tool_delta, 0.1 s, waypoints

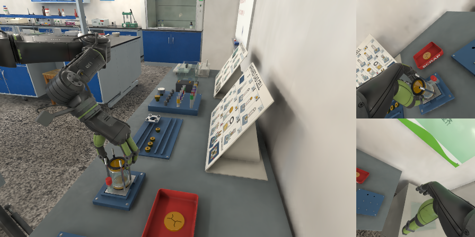R -297 44 42, 0 100 0, 90 0 -44, 96, tips 15 -12 123, 21 106 124, 4 106 125, -13 107 122, -28 104 102. L -158 363 425, 2 100 1, -98 2 19, 47, tips 15 -16 125, 24 -78 126, 6 -78 125, -10 -41 58, -22 -41 52. Base. Camera 467, 1 48 88, 100 -1 0

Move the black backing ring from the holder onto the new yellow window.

R500501500500500500500 L499501500500500500510t500507500i500493500m500493500r500500501l500501501 B500500500
